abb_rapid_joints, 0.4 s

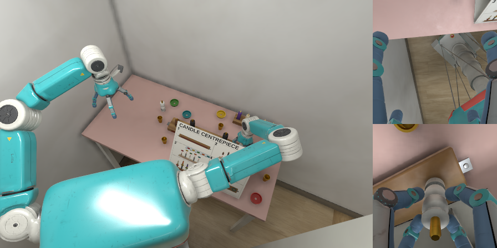R joints 38 104 -81 101 100 -46 -155, 278 -605 94, 0 0 -100, -93 37 0, 37, tips 0 -26 123, 25 0 123, 0 25 123, -26 0 123. L joints 117 23 -69 67 -66 104 -17, 419 -23 485, 0 0 -100, 0 -100 0, 126, tips 0 73 123, 73 0 123, 0 -73 123, -73 0 123. Torso joints 546. Base. Camera -189 -175 1177, 53 -13 -84, -24 -97 0
T_ROB_R: MoveAbsJ [38.1,103.7,-80.7,100.6,99.8,-45.5,-155.4], vmax, fine, tool0;
T_ROB_R: g_MoveTo 37.1;
T_ROB_R: Set_thumb [0.0,-25.5,123.0];
T_ROB_R: Set_index [25.2,0.0,123.4];
T_ROB_R: Set_middle [0.0,25.0,122.7];
T_ROB_R: Set_ring [-25.6,0.0,123.2];
T_ROB_L: MoveAbsJ [117.2,23.2,-69.3,67.2,-65.8,104.0,-16.5], vmax, fine, tool0;
T_ROB_L: g_MoveTo 126.1;
T_ROB_L: Set_thumb [0.0,72.7,123.1];
T_ROB_L: Set_index [72.8,0.0,123.1];
T_ROB_L: Set_middle [0.0,-72.8,123.1];
T_ROB_L: Set_ring [-72.8,0.0,123.1];
Set_torso [545.7];
Set_base [0.0,0.0,0.0];

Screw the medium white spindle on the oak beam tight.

T_ROB_R: MoveAbsJ [38.0,103.7,-80.6,100.4,100.1,-45.6,-155.9], vmax, fine, tool0;
T_ROB_R: g_MoveTo 30.4;
T_ROB_R: Set_thumb [0.0,-21.0,123.0];
T_ROB_R: Set_index [19.7,0.0,123.4];
T_ROB_R: Set_middle [0.0,21.5,123.7];
T_ROB_R: Set_ring [-21.1,0.0,123.2];
Set_base [-0.3,0.0,0.0];
